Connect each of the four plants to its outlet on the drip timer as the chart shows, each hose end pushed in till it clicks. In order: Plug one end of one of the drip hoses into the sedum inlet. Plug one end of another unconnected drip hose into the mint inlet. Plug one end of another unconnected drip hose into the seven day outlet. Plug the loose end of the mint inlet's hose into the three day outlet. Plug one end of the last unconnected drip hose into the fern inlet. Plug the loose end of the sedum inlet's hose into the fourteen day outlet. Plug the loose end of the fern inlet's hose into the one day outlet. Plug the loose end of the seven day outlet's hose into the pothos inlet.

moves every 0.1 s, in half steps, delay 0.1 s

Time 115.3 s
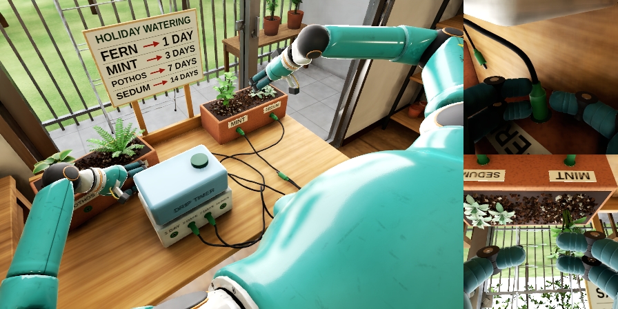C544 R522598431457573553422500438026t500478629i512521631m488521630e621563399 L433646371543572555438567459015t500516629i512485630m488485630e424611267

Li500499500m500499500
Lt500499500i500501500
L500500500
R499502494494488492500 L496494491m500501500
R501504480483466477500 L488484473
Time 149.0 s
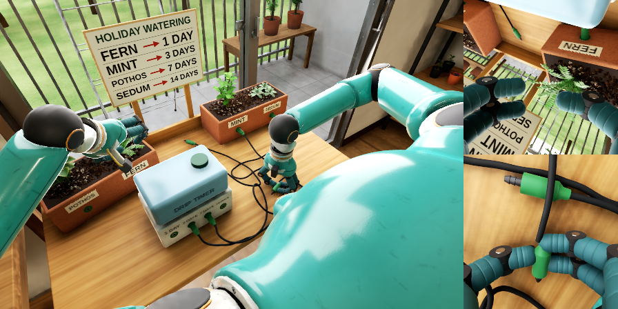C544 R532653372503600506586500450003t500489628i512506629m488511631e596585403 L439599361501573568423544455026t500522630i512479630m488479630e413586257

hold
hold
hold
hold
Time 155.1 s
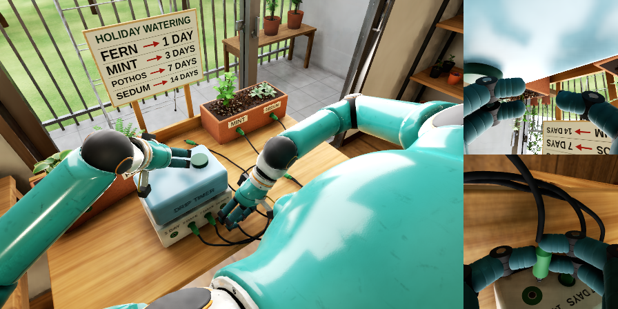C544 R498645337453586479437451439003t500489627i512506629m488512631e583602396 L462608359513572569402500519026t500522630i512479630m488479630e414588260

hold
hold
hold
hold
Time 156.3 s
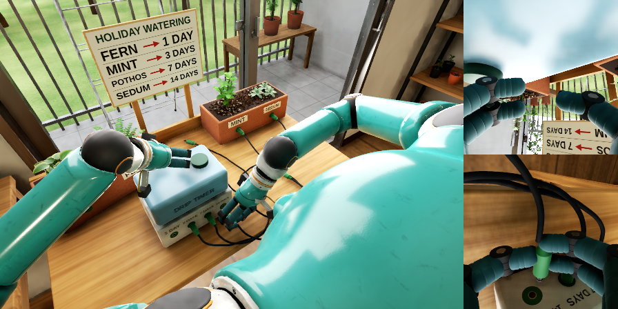C544 R498645337453586479437451439003t500489627i512506629m488512632e583602396 L462608359513572569402500519026t500522630i512479630m488479630e414588260

hold
hold
R501498515503502503500 L500512500
R502496527505502505500 L500520500
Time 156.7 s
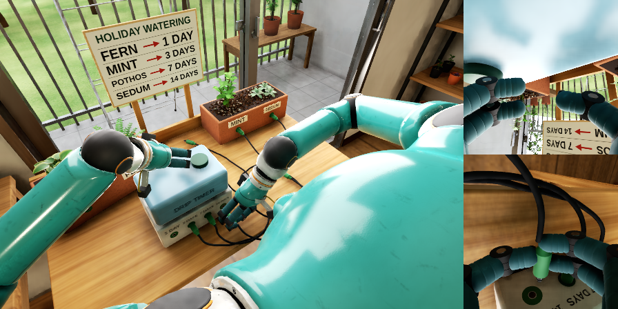C544 R498645337453586479437451439003t500489627i512506629m488512632e583602396 L462608359513572569402500519026t500522630i512479630m488479630e414588260

R501498521 L500520502
R498502510502500500500 L500516502
R494504507 L500514500
R490504506 L500510500
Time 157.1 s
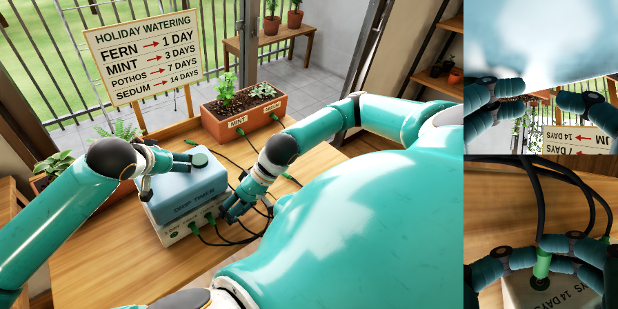C544 R498645341451585482438451438003t500489627i512506629m488512632e586601397 L462612360514571569402500519026t500522630i512479630m488479630e414590259

R492504508
R492502508 L498508500
R494500507 Li500499502
hold
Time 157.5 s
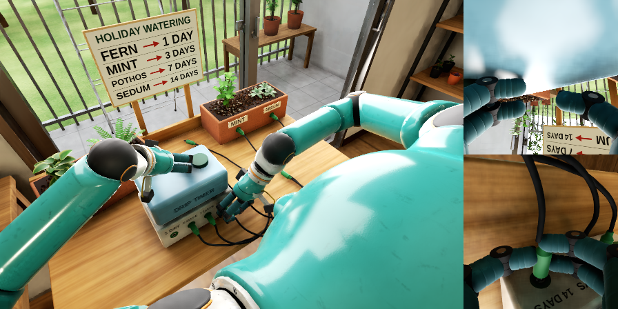C544 R497645342451585482438452438003t500489627i512506629m488512632e585601397 L462612360514571569402501519026t500522630i512480629m488479630e415591259

hold
Li500499503
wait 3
Li500498503
hold
hold
R493500513501498502500 L498510500
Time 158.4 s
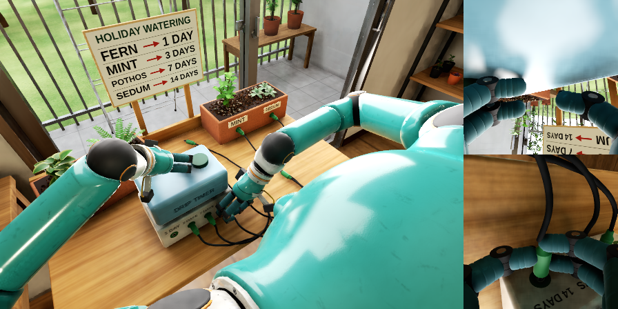C544 R496645342451585482438452438003t500489627i512506629m488512632e585601397 L462612360514571569402501519026t500522630i512480630m488479630e415590259

R486502523503494503500 L498512500
R486502523
Li500497503
R497500505
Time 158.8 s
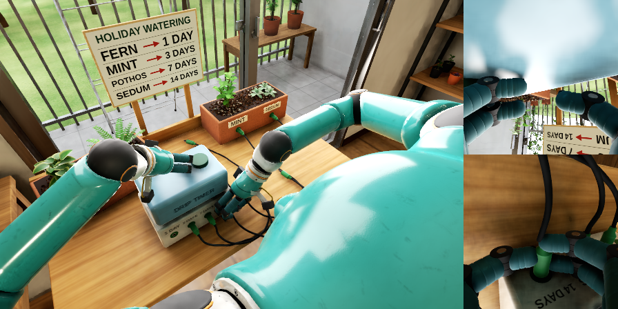C544 R495645344451585481440452436003t500490627i512507629m488512632e586600398 L463612359514571569402501519025t500522630i512480630m488479630e415591259

R503500497502500500500 Li500496504
R505500495
R505500495500500500500
hold
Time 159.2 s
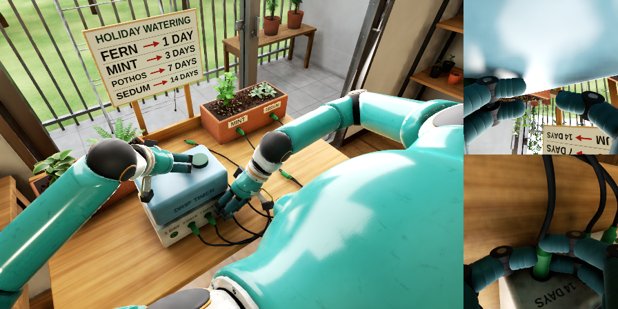C544 R495645344450585483440452436003t500490627i512507629m488512632e586600398 L462612360514571569402501519026t500522630i512479630m488479630e414590259

Li500496504
R503500497t500513492i500490494m500483490 L498510500
R500500498t500508496i500495497m500489493 L498502500
R500500500t500497500i500506500m500500496 L498490500
R500500502t500489502i500513501m500508498 L500476500
R501502502t500488503i500514501m500509498 L500468500i500499500
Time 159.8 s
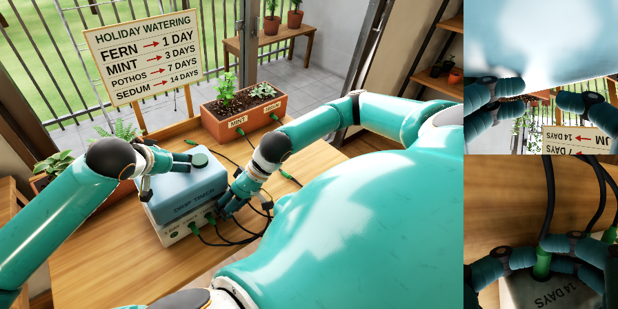C544 R495645344451585482440452436004t500489627i512507629m488513632e585600398 L462612359514572568402501519026t500522630i512479632m488479630e414590260

Rt500490502i500513501m500508499 L500478500i500502497
Rt500496501i500511502m500504500 Li500503497
Rt500498500m500501501
Ri500507502
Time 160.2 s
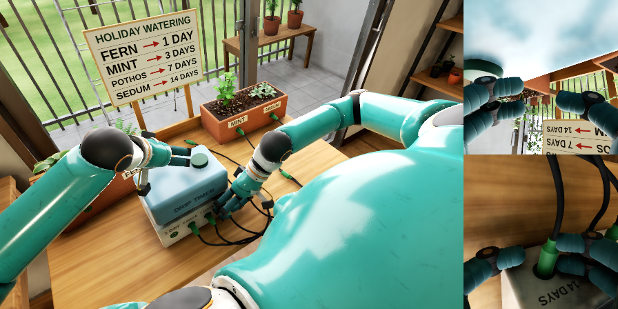C544 R495646345451585483440452436026t500477630i512520629m488522630e586600398 L462607360513572568402500519027t500522630i512478631m488479630e414587261

Rt500501500i500499500
Rt500501500i500496500m500499500
R510494502 L497494497
R526482504 L489480493500498500500
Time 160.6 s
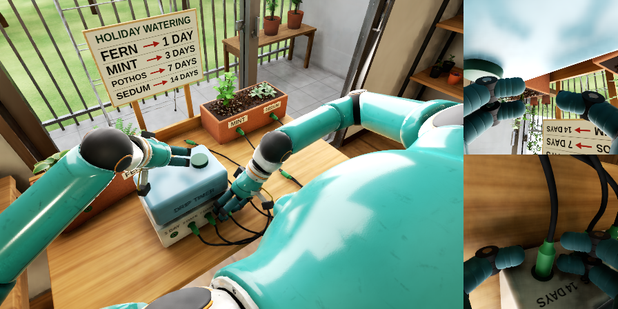C544 R495646345451585482440452436028t500477630i512524631m488522631e586600398 L462607359513572569402500519026t500522630i512479631m488479630e414587261

R544478512 L478472487498494500500
R562482527 L465474475498490501500
R569488547 L456478467498486501500
R563488566502500500500 L457478465498482500500
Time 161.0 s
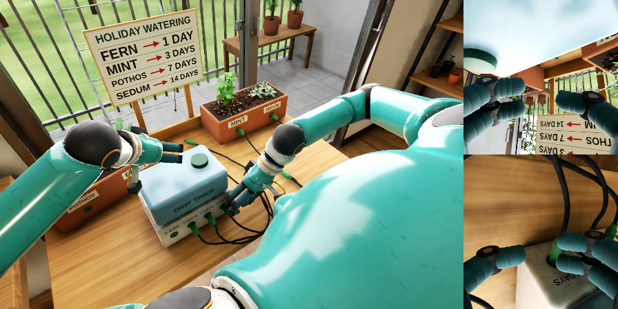C544 R502642347450585482440452436026t500478630i512522631m488521631e596596399 L459603357511572569401501516026t500522630i512479631m488479630e413582256

R543482580503506503500 L462480469498484500500
R517468586509514506500 L467482474498488500500
R494458585513520507500e528454502 L477488482498492500500
R483448582515522508500 L489496493
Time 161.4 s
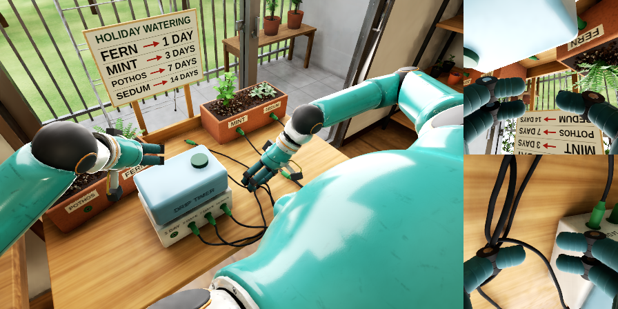C544 R513638362449585486439452437026t500478630i512522631m488521631e613585400 L450598350503573568400500504026t500522630i512479631m488479630e412575246

R481442580516524510500 L496500499
R487438575516526510500
R494434570514528509500
R500432570515528508500
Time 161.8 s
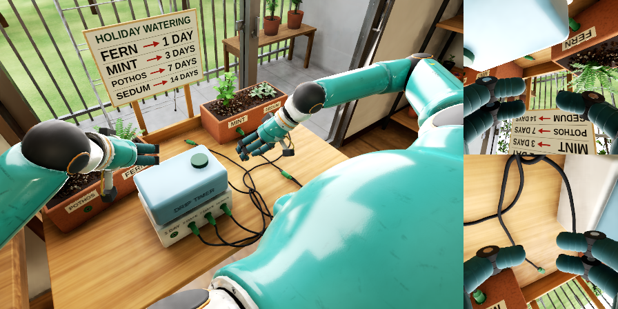C544 R510624382441581507431454444026t500478630i512522631m488521631e615577400 L447597348502573568400501502026t500522630i512479631m488479630e412574245

R506432569513528507500
R512430571511528507500
R515434567509526504500
R516442563508522502500
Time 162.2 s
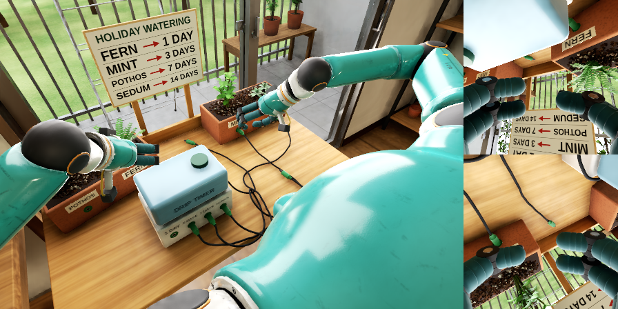C544 R511609397440576527423455455026t500478630i512522631m488521631e618569400 L447597348502573568400501502026t500522630i512479631m488479630e412574245

R514454555506518499500
R512462546506516501500
R508476529504510501500
R505490514
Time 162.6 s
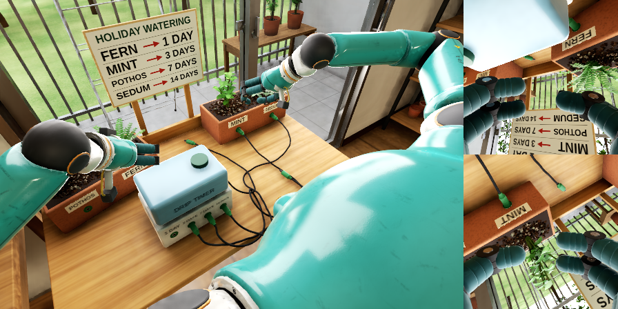C544 R514598410444573539418456465026t500478630i512522631m488521631e620564399 L447597348502573568400501502026t500522630i512479631m488479630e412574245

R501498502
hold
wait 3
R498502500
hold
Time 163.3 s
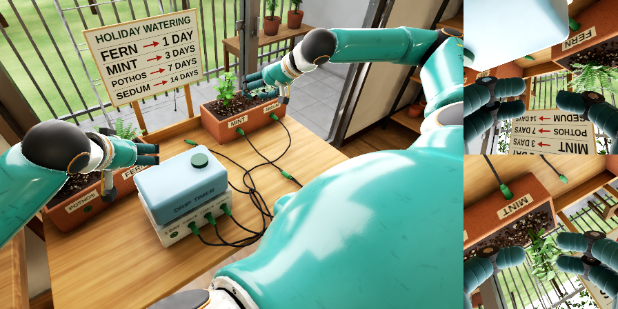C544 R514597411445573540417456465026t500478630i512522631m488521631e620563399 L447597348502573568400501502026t500522630i512479631m488479630e412574245

hold
hold
E506508
E525532
E548563
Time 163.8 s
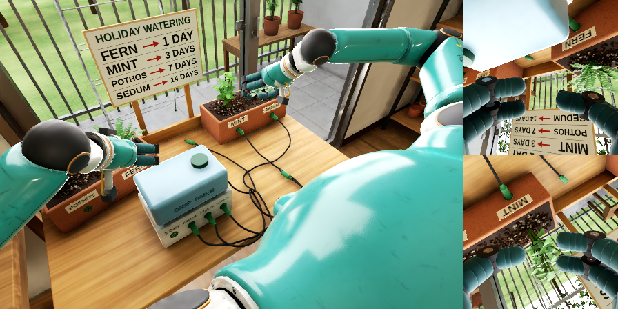C544 R514597411445573540417456465026t500478630i512522631m488521631e620563399 L447597348502573568400501502026t500522630i512479631m488479630e412574245

E566586
E569589
E554569
hold
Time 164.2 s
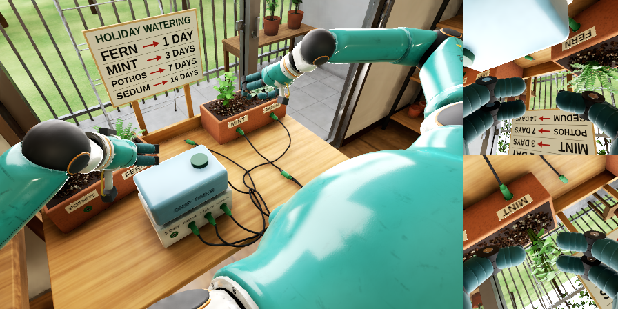C544 R514597411445573540417456465026t500478630i512522631m488521631e620563399 L447597348502573568400501502026t500522630i512479631m488479630e412574245

hold
hold
hold
hold
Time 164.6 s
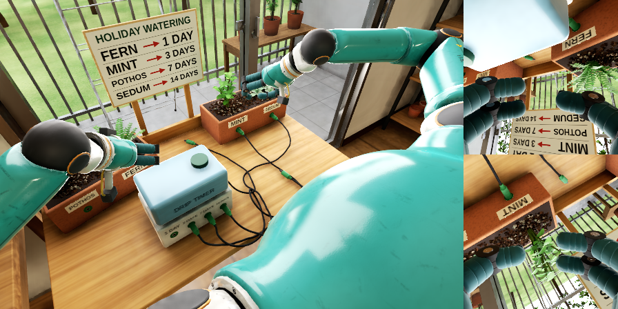C544 R514597411445573540417456465026t500478630i512522631m488521631e620563399 L447597348502573568400501502026t500522630i512479631m488479630e412574245

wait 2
E503492
E511469
E521441
E528422
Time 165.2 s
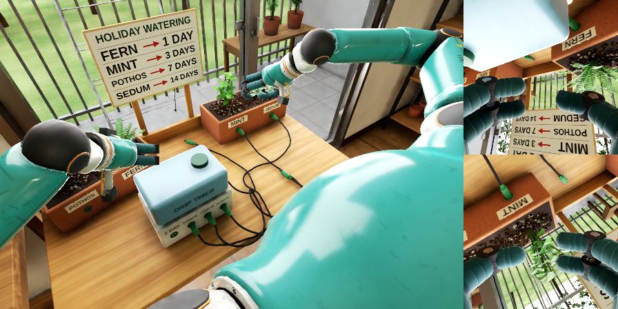C544 R514597411445573540417456465026t500478630i512522631m488521631e620563399 L447597348502573568400501502026t500522630i512479631m488479630e412574245

E528424
E519447
hold
hold
